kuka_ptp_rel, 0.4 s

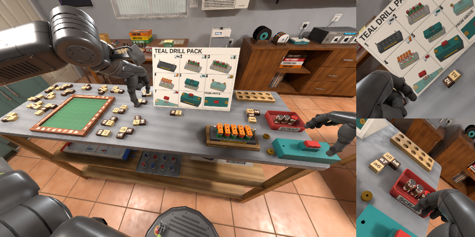R joints 84 76 -63 115 75 -71 30, 481 -336 74, 0 0 -100, 98 17 0, 89, tips 15 -5 124, 21 99 125, 4 99 125, -13 100 121, -27 98 106. L joints 150 67 -116 127 89 -77 58, 420 261 171, 0 0 -100, -100 0 0, 39, tips 15 -9 124, 15 -83 125, 7 -43 74, -10 -40 66, -22 -39 60. Torso joints 213. Base. Head 18 40. Camera 132 26 418, 64 24 -73, 31 -95 -4

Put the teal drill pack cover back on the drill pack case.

R: PTP_REL {A1 -6.54, A2 1.14, A3 -2.85, A4 0.73, A5 -5.56, A6 7.78, A7 1.79}
R: GRIP(89.8)
L: GRIP(39.2)
